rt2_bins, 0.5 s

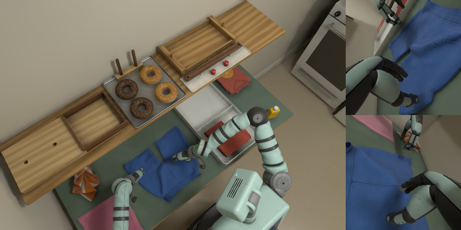R 484 19 104, 0 0 -100, 65 76 0, 58, tips 13 7 105, 17 80 107, 3 74 105. L 563 257 93, 20 4 -98, -21 98 0, 40, tips 12 -13 105, 18 -65 106, 3 -65 105. Base. Camera 187 306 1473, 36 -27 -89, -62 -79 -1

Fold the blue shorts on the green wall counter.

0 88 185 124 128 129 190 99 128 126 128 128 123 128 128 124 128 176 136 116 132 113 132 130 128 128 128 128 128 128 128 128 128 128 128 128
